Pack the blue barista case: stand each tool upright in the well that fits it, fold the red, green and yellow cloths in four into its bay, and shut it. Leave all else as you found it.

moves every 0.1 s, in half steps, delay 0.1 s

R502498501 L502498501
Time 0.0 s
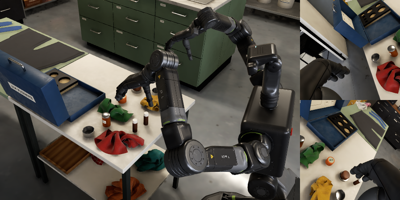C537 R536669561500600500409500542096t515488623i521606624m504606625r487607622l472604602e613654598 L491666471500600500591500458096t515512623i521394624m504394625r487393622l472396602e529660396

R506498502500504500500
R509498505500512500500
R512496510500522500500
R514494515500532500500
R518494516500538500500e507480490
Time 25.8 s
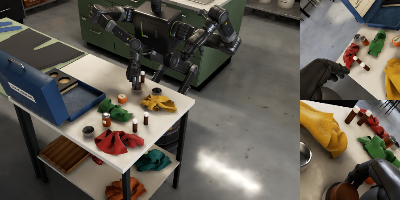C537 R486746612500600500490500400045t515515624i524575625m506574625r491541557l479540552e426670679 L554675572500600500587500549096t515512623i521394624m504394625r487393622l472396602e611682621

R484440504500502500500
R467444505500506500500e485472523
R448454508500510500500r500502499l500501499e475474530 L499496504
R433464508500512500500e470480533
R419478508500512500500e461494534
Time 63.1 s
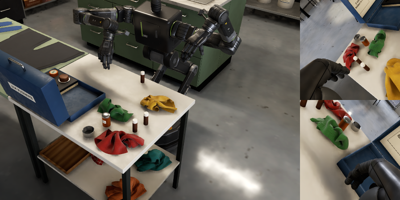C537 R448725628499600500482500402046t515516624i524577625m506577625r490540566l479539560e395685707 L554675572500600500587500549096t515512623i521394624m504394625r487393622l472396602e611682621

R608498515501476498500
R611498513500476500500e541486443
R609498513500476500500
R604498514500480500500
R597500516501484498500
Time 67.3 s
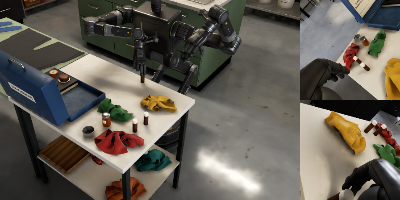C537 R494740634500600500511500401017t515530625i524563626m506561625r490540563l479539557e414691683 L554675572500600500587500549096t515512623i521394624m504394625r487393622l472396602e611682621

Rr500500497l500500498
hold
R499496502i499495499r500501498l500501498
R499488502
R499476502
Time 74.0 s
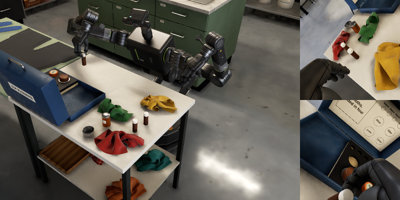C537 R406716641500600500442500419016t516530625i525563626m506560625r490543556l478542551e381709717 L557707572500600500587500550096t515512623i521394624m504394625r487393622l472396602e604725608

R484498527500504500500 B502505509
R481500530501504498500 B502505510
R480498532500504500500 B502506511
R477498535500506500500 B503506512
R475498536500506500500 B503507513
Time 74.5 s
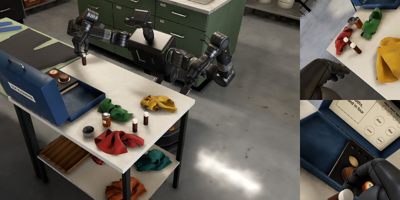C537 R406716641500600500442500419016t516530625i525563626m506560625r490543556l478542551e381710716 L563707571500600500585500552096t515512623i521394624m504394625r487393622l472396602e610725609

R474498538500506500500 B503508514
R474498540500506500500 B503508515
R475498543500506500500 B503508515
R473498544502506501500 B503509516
R470498547502506501500 B503509516
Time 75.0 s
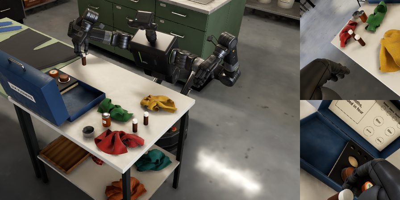C537 R406716641500600500442500419016t516530625i525563626m506560625r490543556l478542551e382713714 L574707570500600500582500557096t515512623i521394624m504394625r487393622l472396602e618725610

R470498545500506500500 B503509517
R468498547500508500500e496512551 B504509517
R468498547500508500500 B504510517
R470498547500508500500 B504510518
R470500547500506500500 B503510518
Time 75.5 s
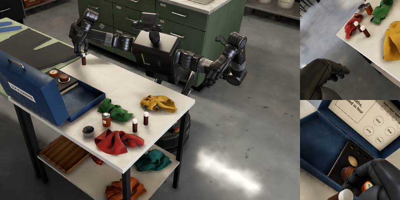C537 R406716641500600500441500419016t516530625i525563626m506560625r490543556l478542551e385716713 L586707569500600500579500562096t515512623i521394624m504394625r487393622l472396602e628725612

R469498549500506500500 B503509518
R469498549500508500500 B503509517
R470498547500508500500 B504509517
R470498545500506500500 B504509516
R471498544500506500500 B503509516
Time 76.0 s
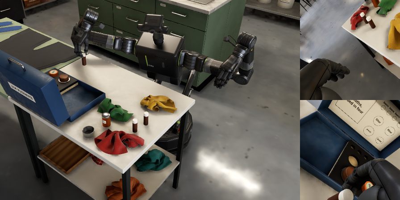C537 R406716641500600500441500419016t516530625i525563626m506560625r490543556l478542551e388720711 L599707569500600500575500567096t515512623i521394624m504394625r487393622l472396602e638725615

R473498544500506500500 B503509516
R475498543500506500500 B503508515
R474498540500506500500t500511497m500497499 B503508515
R475500536502506501500 B503507514
R477498535502506501500e507506533 B503507513
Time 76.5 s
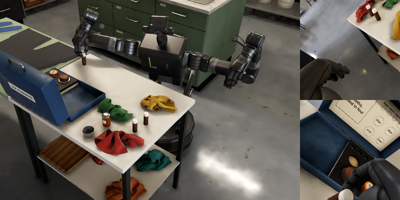C537 R406716641500600500442500419016t516530625i525563626m506560625r490543556l478542551e392723710 L610707570500600500571500571096t515512623i521394624m504394625r487393622l472396602e647725618

R478498533500506500500e506504535 B502506512
R478498531t501508498i498494498m500498499e507506533 B502506511
R483498529500504500500l501499501e505506524 B502505510
R485498525e505506520 B502505509
R486498521500504500500r500500501e503506518 B502504508
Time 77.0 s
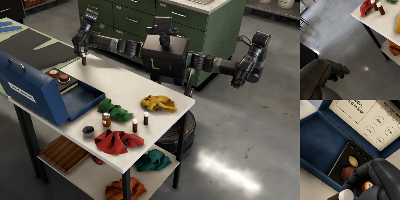C537 R406716641500600500442500419017t515530625i524563626m507561625r490543556l478542551e396725709 L619707571500600500568500574096t515512623i521394624m504394625r487393622l472396602e653725620

R488498519e504506516 B501504506
R491498516e504504514 B501503505
R492500512e504504509 B501502504
B501501503
R495500503500502500500
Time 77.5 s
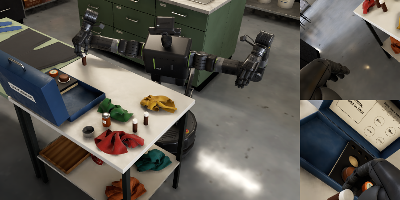C537 R407716641500600500442500418017t515530625i524563626m507561625r490543557l478541552e398726709 L623707572500600500566500575096t515512623i521394624m504394625r487393622l472396602e657725622

hold
hold
R501498502
hold
hold
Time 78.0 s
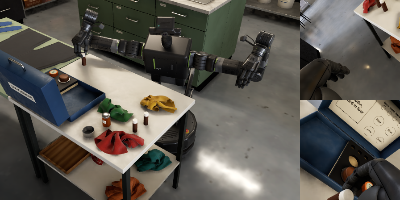C537 R406716641500600500442500419017t515530625i524563626m507561625r490543557l478541552e398726709 L623707572501600500566500575096t515512623i521394624m504394625r487393622l472396602e657725622

hold
R484500491
R463500477
R439502457500502500500
R424504447
R417506443500504500500t502509498
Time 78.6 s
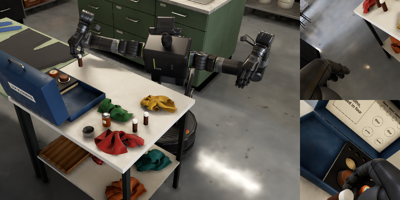C537 R399717636500600500441500419017t515530625i524563626m507561625r490543557l478541552e398725707 L623707572500600500566500575096t515512623i521394624m504394625r487393622l472396602e657725622

R415504440t502510497i499493498m499497499r500500499
R413504439t502511497m499496499
R415504440498502501500l500501499
R415504440498504501500r500501499
R415504440t501511497
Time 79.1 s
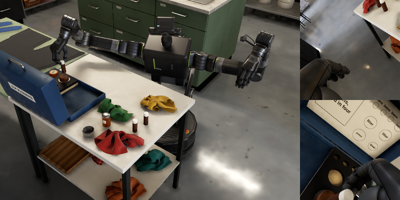C537 R378719620501600501440501420016t515530625i524563626m506560625r490542557l478541551e397722698 L623707572501600500566500575096t515512623i521394624m504394625r487393622l472396602e657725622

R413504439499504502500
R415506440
R428510448
R439514457
R446518464
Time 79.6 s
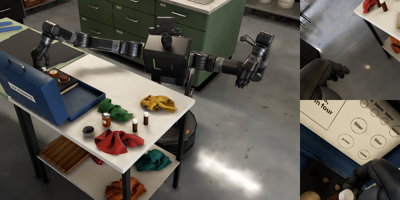C537 R357721605501600501438501422016t515530625i524563626m506560625r490543556l478542551e398716683 L623707572501600500566500575096t515512623i521394624m504394625r487393622l472396602e657725622

R449518467
R462524474
R479526486
R491522495
R496514499
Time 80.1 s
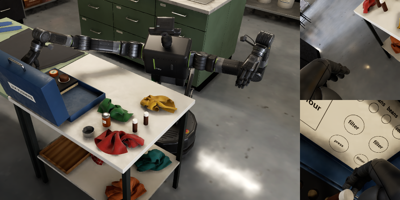C537 R346727597501600501438501422016t515530625i524563626m506560625r490543556l478542551e400715673 L623707572501600500566500575096t515512623i521394624m504394625r487393622l472396602e657725622

R498506499
hold
hold
hold
hold
Rt500511497
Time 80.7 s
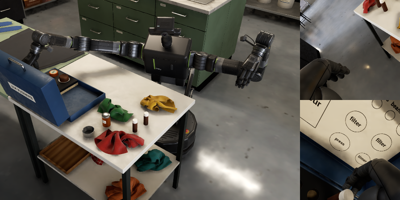C537 R345730597500600500438500422016t515530625i524563626m506560625r490543556l478542551e399716673 L623707572501600500566500575096t515512623i521394624m504394625r487393622l472396602e657725622

R504496501
hold
hold
Rt501509498m500497498
Rt501507498i499494498m500498498
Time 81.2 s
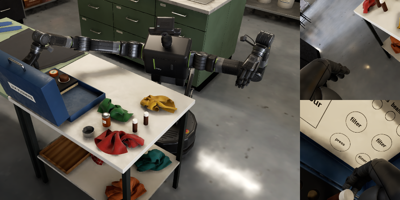C537 R345730597500600500438500422016t515530625i524563626m506560625r490543556l478542551e399716673 L623707572501600500566500575096t515512623i521394624m504394625r487393622l472396602e657725622

Rr500499501l501499501
R501498502m500498499
R499502502i500495499
R499504504
R499508502
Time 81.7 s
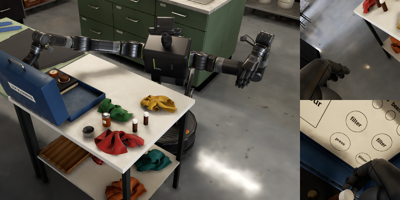C537 R345730597500600500438500422017t515530624i524563626m506560625r490542557l479541552e399716673 L623707572501600500566500575096t515512623i521394624m504394625r487393622l472396602e657725622

R501510502
R501510502
R501510502
R502510501
R499508502
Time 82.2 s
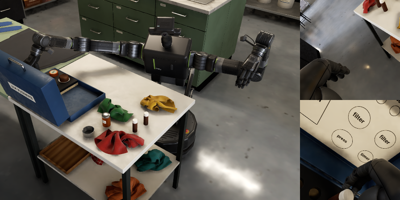C537 R345733597500600500438501422017t515530624i525563626m506560625r490542557l479541552e399718675 L623707572501600500566500575096t515512623i521394624m504394625r487393622l472396602e657725622

hold
R501498502
hold
hold
Rt501506499i499495499
Rt500502500i500498500m500499500
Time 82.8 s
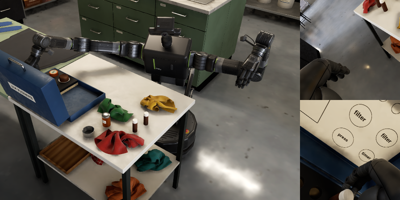C537 R345734597500600500438500422017t515530624i525563626m506560625r490542557l479541552e398719675 L623707572501600500566500575096t515512623i521394624m504394625r487393622l472396602e657725622

Rt500499500i500501500m500501500
Rt500499500i500502500m500502500
Rt500498500i500502500m500502500
Rt500498500i500503500m500503500
Rt500495500i500506500m500506500r500499501l500500501
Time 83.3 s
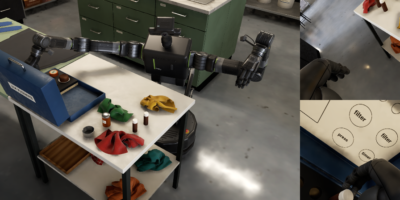C537 R345734597500600500438500422021t514527625i525565626m506562625r490542557l479541552e398719675 L623707572501600500566500575096t515512623i521394624m504394625r487393622l472396602e657725622

Rt501491499i499510499m500511500r500499502l500500503
Rt501493499i499507499r500498506l500499503
Rt500496500l501497504
Rm501502500r500499504l501498503
Rr500500503l501499503
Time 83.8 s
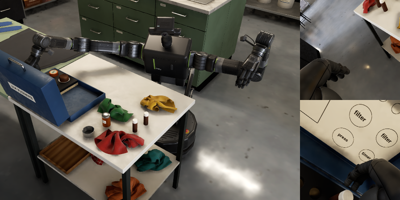C537 R345734597500600500438500422040t515519624i524574625m506574625r490540563l479539556e398719675 L623707572501600500566500575096t515512623i521394624m504394625r487393622l472396602e657725622

Rl500500502
Rr500500502
Rl500500501
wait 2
R502488501t500495500i500506501m500506501l500501501
R502478501t500491500i500510501m500510501
R501462502i500509500m500509500e506478487
R505456504e510472486
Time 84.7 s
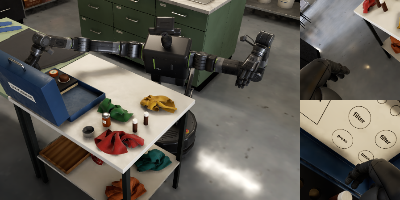C537 R345732597500600500438501422050t515514625i524580626m507580626r490540566l479539560e399718674 L623707572501600500566500575096t515512623i521394624m504394625r487393622l472396602e657725622

R532456503499496502500
R563466499500492500500
R579474492500490500500
R587480479500486500500
R590490462500482500500
